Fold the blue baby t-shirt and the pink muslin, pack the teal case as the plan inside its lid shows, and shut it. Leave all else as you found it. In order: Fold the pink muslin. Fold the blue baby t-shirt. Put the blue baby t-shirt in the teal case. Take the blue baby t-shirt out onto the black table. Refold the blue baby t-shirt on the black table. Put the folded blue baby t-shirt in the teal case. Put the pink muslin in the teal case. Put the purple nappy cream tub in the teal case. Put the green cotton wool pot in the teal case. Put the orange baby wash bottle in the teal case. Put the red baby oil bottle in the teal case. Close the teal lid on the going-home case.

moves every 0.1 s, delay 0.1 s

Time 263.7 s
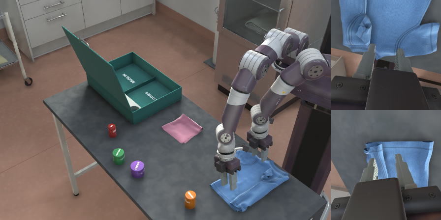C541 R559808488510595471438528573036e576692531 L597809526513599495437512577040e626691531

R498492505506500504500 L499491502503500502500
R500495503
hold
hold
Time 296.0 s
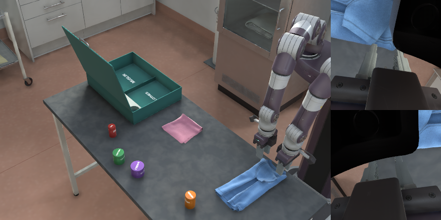C541 R602813532505600497423502436034e612690554 L619814511499600505577498564034e642690517

R501504499 L501504499499500501500
R501509498499500501500 L501509498
R501515497499500502500 L500515497499500502500
R501518497498500502500 L500518496498500502500
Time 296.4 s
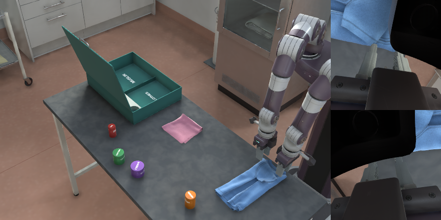C541 R602817531504600496423500436034e612693553 L619818510497600504577499564034e642694516

R501520497498500502500 L501520496498500502500
R501519498 L500518497499500502500
R500515498499500501500 L500514498
R500510499 L501510500
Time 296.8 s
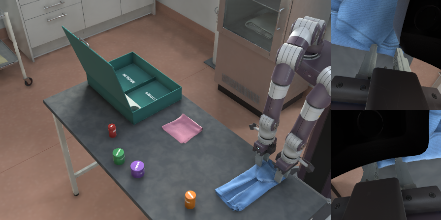C541 R602825530502600495423498436034e612701552 L619826509495600503577502564034e641701515

R501505500 L501505501
R501501501
L501501501500500500503
hold
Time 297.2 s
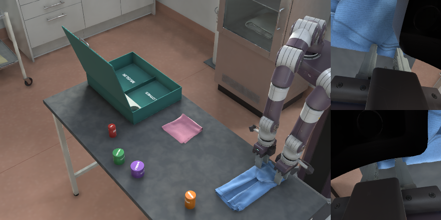C541 R602826530501600494423497436034e612702552 L619827509495600503577503564037e641702515

L501501501500500500497
hold
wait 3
R501502501 L501502501
L501503501500500500503
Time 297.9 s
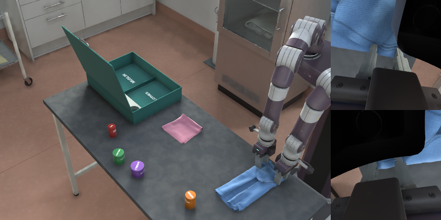C541 R602826530501600494423497436034e612702551 L618827509494600502577503564034e641702515

R501502501
hold
hold
hold
R501502501500500500495 L502503501500500499493
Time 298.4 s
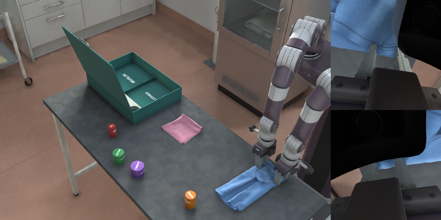C541 R602826530501600494423497436034e612702551 L618827509494600502577503564036e641703515

hold
hold
hold
R501502502501500500494 L501503501500500500493
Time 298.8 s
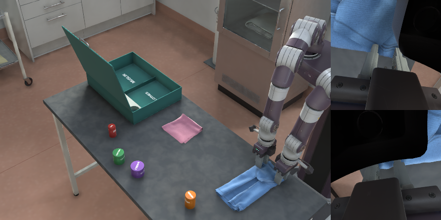C541 R602826530501600494423497436030e612702551 L618827509495600502577503564030e641703515

hold
hold
hold
R501502501500500499493 L502503501500500500493
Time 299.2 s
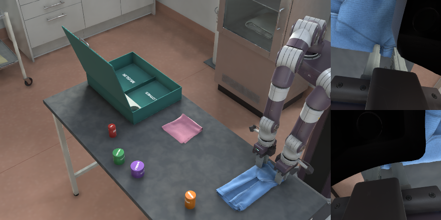C541 R602826530501600494423497437024e612702551 L618827509494600502577503564024e641703515

hold
hold
hold
R501502502501500500494 L502503501500500499493
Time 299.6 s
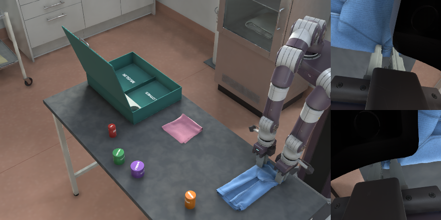C541 R602826530501600494423497437018e612702552 L618827509494600502577503564018e641702515

hold
hold
hold
R501502502500500500495 L502503501501500500494
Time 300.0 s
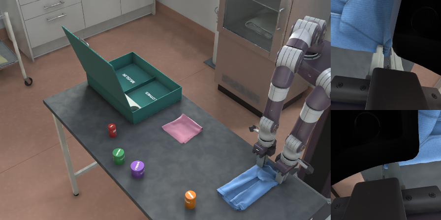C541 R602826530501600494423497437013e612702551 L618827509494600502577503564013e641702515

hold
hold
L502503501500500499500
hold
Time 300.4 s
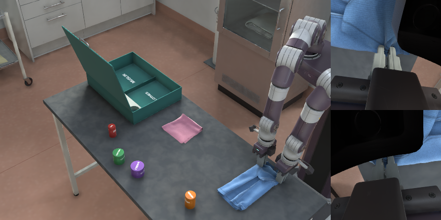C541 R601826530501600494423497437008e612702551 L618827508494600502577503564009e641702515

hold
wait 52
R500498501 L501498501
R499492500501500499500 L500493500501500498500
R497486499502500498500 L498487498
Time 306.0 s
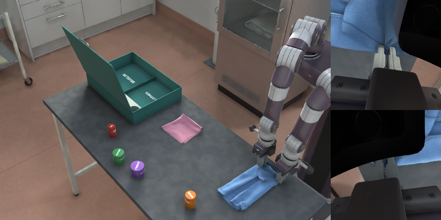C541 R601825530501600494423497437008e612701552 L618826508495600503577503564008e641701515

R496481497 L496482497501500498500
R495480496502500498500 L495480496501500498500
R494481496502499498500 L494480495502500498500
R492482494502500498500 L493481494502500498500
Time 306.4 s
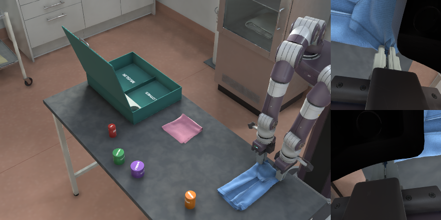C541 R599818528504600497423501437008e611695552 L616819507497600504577499564007e642696514

R491483493502500498500 L491483493502500498500
R489483492502500497500 L489483492502500497500
R489485493502500497500 L490485493502500497500
R491488494502500498500 L491488494501500498500
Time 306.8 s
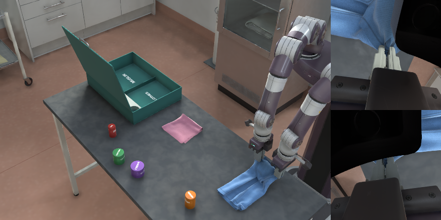C541 R595811525508600499423506437008e609692554 L612812503501600508577494564007e642693513

R495492497 L495492496501500499500
R498496498 L498495498
hold
hold
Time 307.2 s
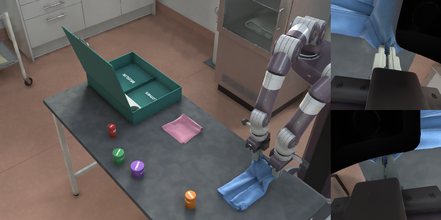C541 R593808523509600501423508437008e609692554 L610809502502600509577492564007e642692512

hold
hold
hold
R500500501
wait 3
B504500500
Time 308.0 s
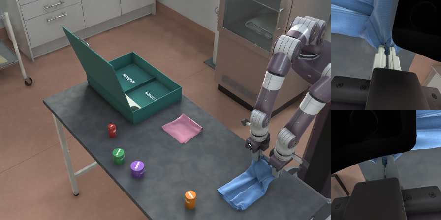C541 R592808523509600501423508437008e608692554 L610809502502600509577493564007e642692512

B514500500
B527499500
B539498499
B545498499
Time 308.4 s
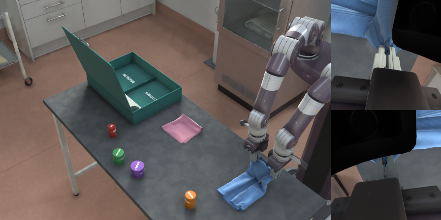C541 R587808519509600501423507437008e600693548 L605809498502600509577493564007e634693506

B545499500
B539499500
R504497503500500500500 L504497503500500500500 B528499500
B514500500
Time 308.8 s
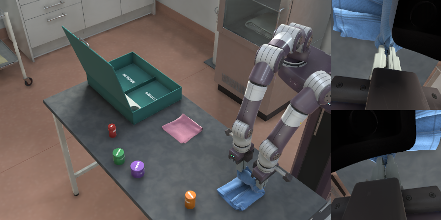C541 R572809507510600501423508437008e588692538 L589810486503600509577492564007e621692496

hold
hold
hold
hold
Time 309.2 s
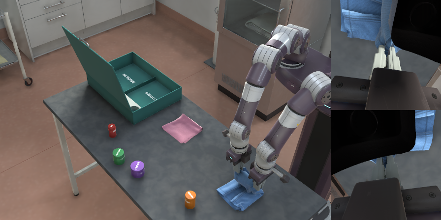C541 R572808507509600501423508437008e587692537 L589809486503600509577492564007e621692496

hold
hold
hold
hold
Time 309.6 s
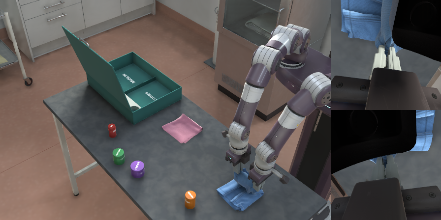C541 R571809507510600501423508437008e587692537 L588810485503600509577492564007e621692496

R499501499501500499500 L499501499501500499500
R496504497502500498500 L497504496502500498500
R494507495503500497500 L494508494503500497500
R493509495503500496500 L493509494503500496500
